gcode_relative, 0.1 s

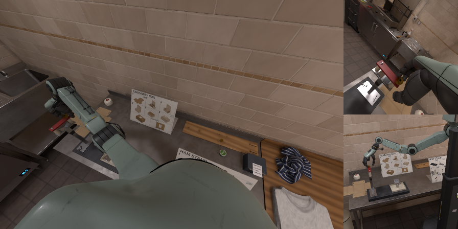R 217 787 351, 0 4 -100, -27 96 4, 45, tips 20 27 149, 32 91 151, 9 91 151, -13 48 80. Base. Head 24 53. Camera 93 34 914, 55 24 -80, 41 -91 0

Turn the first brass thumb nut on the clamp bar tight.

G91 G1 X-3.4 Y10.4 Z-0.1 A0.0 B0.0 C0.0 S38.6
M100 (base) 0.2 0.0 -0.1
